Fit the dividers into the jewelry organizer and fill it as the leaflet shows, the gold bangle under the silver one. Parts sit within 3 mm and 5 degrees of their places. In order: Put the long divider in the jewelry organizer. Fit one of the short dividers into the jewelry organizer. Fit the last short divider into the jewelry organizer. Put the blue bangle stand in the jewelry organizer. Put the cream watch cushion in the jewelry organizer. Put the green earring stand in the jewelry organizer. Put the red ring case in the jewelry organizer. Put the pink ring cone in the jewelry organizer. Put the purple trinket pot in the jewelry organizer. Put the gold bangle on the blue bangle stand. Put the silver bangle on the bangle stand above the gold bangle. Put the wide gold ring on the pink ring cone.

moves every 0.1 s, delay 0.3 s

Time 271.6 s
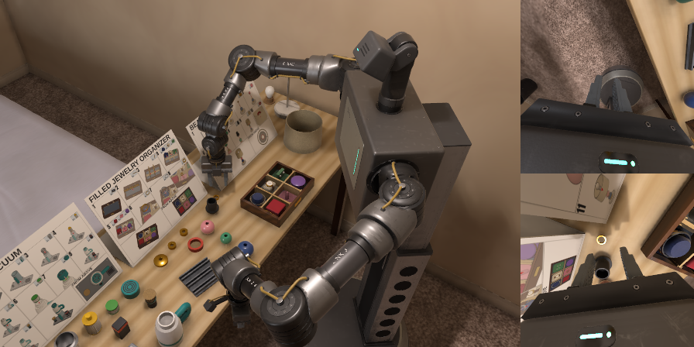C545 R466829563500600500600500505045e492719601 L491820417500600500486500599020e519725370

R500503500
hold
hold
R500500500
hold
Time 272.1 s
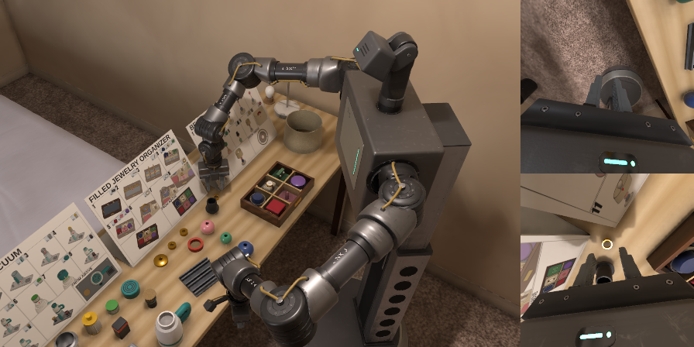C545 R462836564500600500598500518042e492725598 L491820417500600500486500599020e519725370

hold
R500510500
R500520500
R501525500
R500525500
R500520501
R500513500
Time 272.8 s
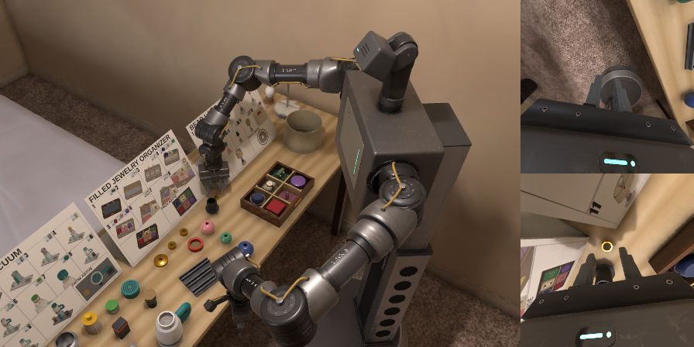C545 R462839564500600500598500518042e492728597 L491820417500600500486500599020e519725370

R501506500
hold
hold
R500500500500500501476
hold
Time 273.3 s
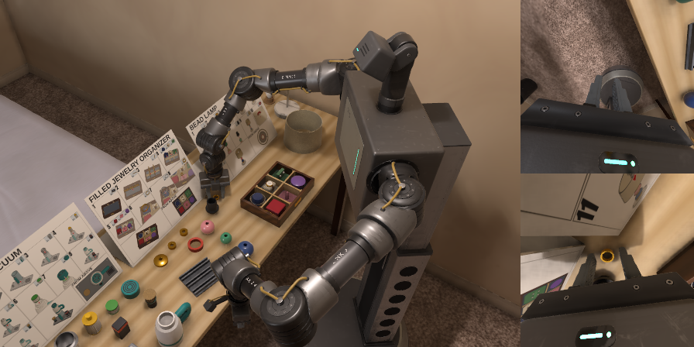C545 R462849564500600500598500518042e493735594 L491820417500600500486500599020e519725370

R500499500500500500500
hold
hold
R500500500500500500495
hold
